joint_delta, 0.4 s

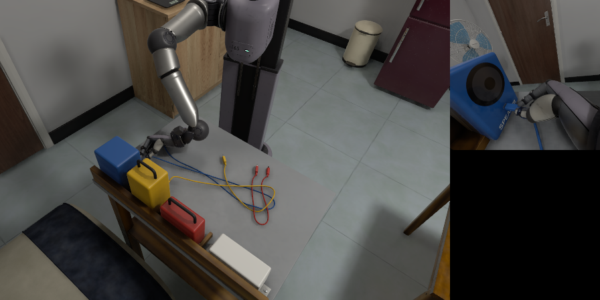R joints 91 11 44 81 47 94 41, 594 -154 35, 88 -24 -40, -30 -95 -7, 0, tips 11 32 105, 13 47 106, 5 37 61, -8 34 54. Torso joints 707. Base. Camera 1119 276 788, -65 -19 -73, -36 93 7

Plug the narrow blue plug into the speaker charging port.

R499501499492498493496500t501501500i500498499m500500500r500500500 B500500500
